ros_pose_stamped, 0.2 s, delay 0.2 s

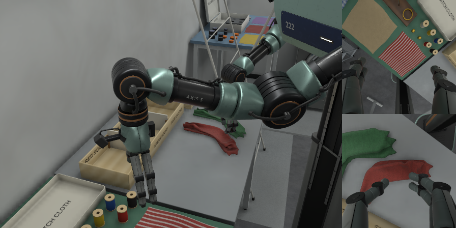R 137 -349 82, -1 -9 -100, 9 99 -9, 40, tips 0 -29 146, 12 28 147, -12 28 147. L 613 96 313, 0 0 -100, 0 -100 0, 126, tips 0 75 145, 12 -74 147, -12 -74 147. Base. Camera 733 662 800, -29 -82 -50, -94 34 -1
right_pose: {position: {x: 0.1368, y: -0.3490, z: 0.0820}, orientation: {x: -0.047, y: -0.998, z: 0.043, w: 0.001}}
right_gripper: {position: 0.0397}
right_thumb: {thumb_x: 0.0000, thumb_y: -0.0291, thumb_z: 0.1455}
right_index: {index_x: 0.0115, index_y: 0.0277, index_z: 0.1466}
right_middle: {middle_x: -0.0115, middle_y: 0.0277, middle_z: 0.1466}
left_pose: {position: {x: 0.6129, y: 0.0961, z: 0.3126}, orientation: {x: -1.000, y: 0.000, z: 0.001, w: 0.001}}
left_gripper: {position: 0.1261}
left_thumb: {thumb_x: 0.0000, thumb_y: 0.0751, thumb_z: 0.1454}
left_index: {index_x: 0.0115, index_y: -0.0741, index_z: 0.1465}
left_middle: {middle_x: -0.0115, middle_y: -0.0741, middle_z: 0.1465}
base: {forward: 0.0000, left: 0.0000, turn_left: 0.000}

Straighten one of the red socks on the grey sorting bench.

right_pose: {position: {x: 0.1391, y: -0.3286, z: 0.0718}, orientation: {x: -0.047, y: -0.998, z: 0.037, w: 0.001}}
right_gripper: {position: 0.0492}
right_thumb: {thumb_x: 0.0000, thumb_y: -0.0340, thumb_z: 0.1455}
right_index: {index_x: 0.0115, index_y: 0.0326, index_z: 0.1466}
right_middle: {middle_x: -0.0115, middle_y: 0.0326, middle_z: 0.1466}
left_pose: {position: {x: 0.6129, y: 0.0963, z: 0.3125}, orientation: {x: -1.000, y: 0.000, z: 0.001, w: 0.001}}
base: {forward: 0.0001, left: 0.0001, turn_left: 0.000}
